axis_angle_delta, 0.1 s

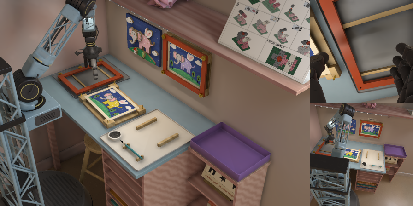R 591 248 108, -1 0 -100, 37 93 -1, 140, tips 0 -83 176, 30 80 178, 0 80 178, -30 81 178. Base. Camera -567 -1775 1482, 52 63 -58, 77 -64 0

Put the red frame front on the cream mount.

position: 0.9 4.6 -1.7; rotation: 0.03 -0.02 1.00 13.0; gripper: 13.9; thumb: 0.0 0.0 0.0; index: 0.0 0.0 0.0; middle: 0.0 -0.1 0.0; ring: 0.0 0.0 0.0
base: 0.0 0.0 0.0
